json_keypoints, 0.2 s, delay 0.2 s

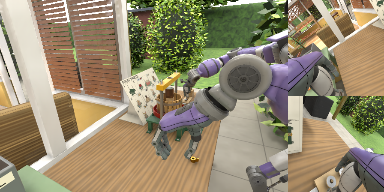R 511 -502 46, 0 0 -100, 27 -96 0, 29, tips 15 17 125, 15 77 126, 6 44 75, -10 40 66. L 540 398 262, 0 0 -100, -98 18 0, 32, tips 15 -23 124, 21 -70 125, 4 -70 125, -13 -71 122. Base. Camera 533 717 529, 23 -90 -37, -97 -24 -4
{"right": {"points": [511.0, -502.4, 165.6, 504.4, -478.5, 45.7, 517.4, -525.5, 45.5], "thumb": [15.0, 16.8, 124.5], "index": [15.2, 77.4, 125.6], "middle": [6.0, 43.5, 74.6], "ring": [-9.9, 40.1, 66.0]}, "left": {"points": [539.5, 398.1, 382.1, 514.1, 402.5, 262.0, 565.5, 393.2, 262.2], "thumb": [14.8, -23.0, 124.2], "index": [20.6, -70.4, 125.3], "middle": [3.8, -70.2, 125.1], "ring": [-12.7, -70.9, 121.6]}, "base": [0.0, 0.0, 0.000]}

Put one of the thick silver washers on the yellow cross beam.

{"right": {"points": [510.2, -503.0, 145.5, 503.8, -479.5, 25.6, 516.6, -525.8, 25.4], "thumb": [15.0, 16.2, 124.5], "index": [15.2, 76.1, 125.2], "middle": [6.0, 43.5, 74.8], "ring": [-10.0, 40.1, 66.7]}, "left": {"points": [539.8, 397.9, 382.1, 514.1, 402.5, 262.0, 565.6, 393.1, 262.1], "thumb": [14.9, -23.3, 124.2], "index": [20.5, -70.3, 125.3], "middle": [3.0, -69.9, 125.2], "ring": [-12.4, -71.6, 121.7]}, "base": [0.3, 0.1, 0.000]}
